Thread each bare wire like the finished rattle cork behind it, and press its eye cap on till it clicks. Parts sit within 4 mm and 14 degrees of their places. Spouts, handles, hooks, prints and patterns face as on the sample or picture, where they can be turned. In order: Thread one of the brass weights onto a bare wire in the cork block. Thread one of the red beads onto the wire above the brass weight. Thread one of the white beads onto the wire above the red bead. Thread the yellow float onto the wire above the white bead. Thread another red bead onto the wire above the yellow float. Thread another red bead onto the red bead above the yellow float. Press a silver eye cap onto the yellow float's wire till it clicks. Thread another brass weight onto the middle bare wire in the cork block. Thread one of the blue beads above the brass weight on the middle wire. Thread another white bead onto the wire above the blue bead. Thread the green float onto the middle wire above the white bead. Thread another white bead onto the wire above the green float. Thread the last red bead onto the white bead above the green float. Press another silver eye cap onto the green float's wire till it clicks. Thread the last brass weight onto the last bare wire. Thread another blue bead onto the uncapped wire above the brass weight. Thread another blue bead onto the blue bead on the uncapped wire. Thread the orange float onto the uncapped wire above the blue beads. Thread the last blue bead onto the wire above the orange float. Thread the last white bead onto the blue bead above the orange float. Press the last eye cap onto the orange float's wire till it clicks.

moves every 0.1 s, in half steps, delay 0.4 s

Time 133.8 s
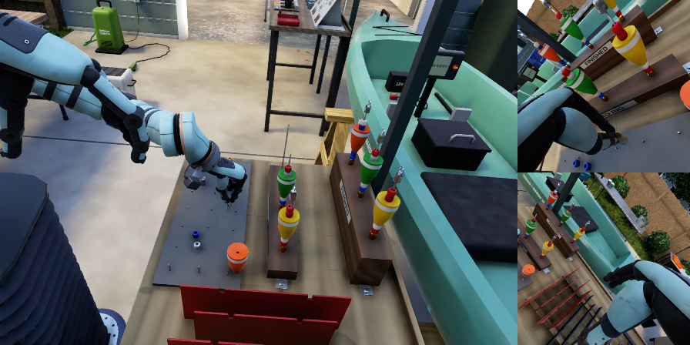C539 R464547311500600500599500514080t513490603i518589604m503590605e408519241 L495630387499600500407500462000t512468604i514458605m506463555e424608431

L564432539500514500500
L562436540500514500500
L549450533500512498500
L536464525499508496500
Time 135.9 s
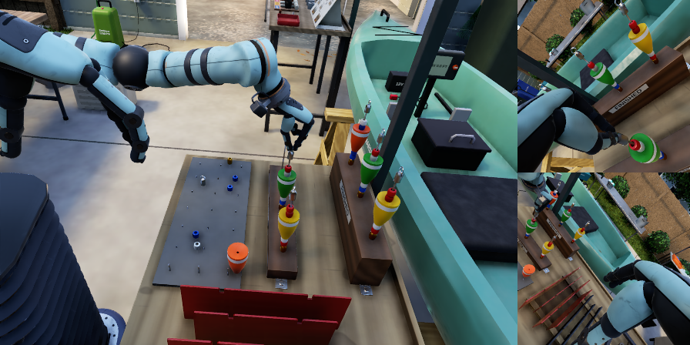C539 R463547311500600500599500514080t513490603i518589604m503590605e408520241 L525605400500600500401500484000t513469604i514458605m506463554e437580428

L503530508
L501518506
L501506504
L499496504
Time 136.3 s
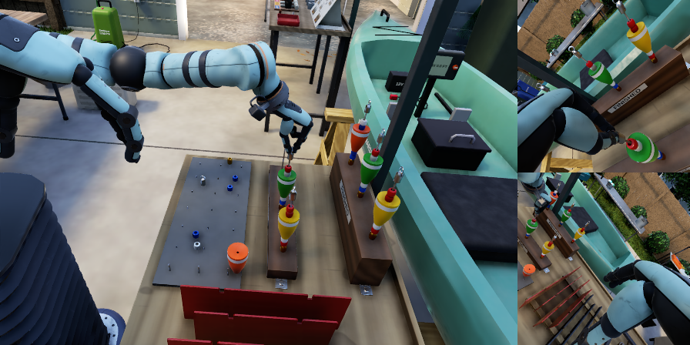C539 R462547310500600500599500514080t513490603i518589604m503590605e408519242 L525607400501600500401501484000t513468604i514458605m506463554e437580427

L496486503
L496486503
hold
hold
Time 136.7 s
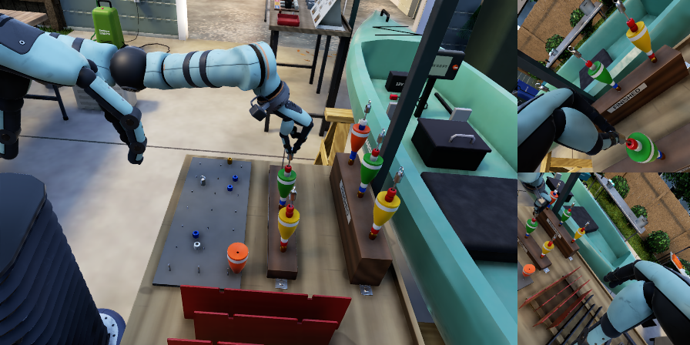C539 R463547310500600500599500514080t513490603i518589604m503590605e408520242 L525607400500600500401500484000t513469604i514459605m506463554e437580427

hold
L496490503t500493498i500504499
Lt500498499i500501499
L496492501t500501500i500500499
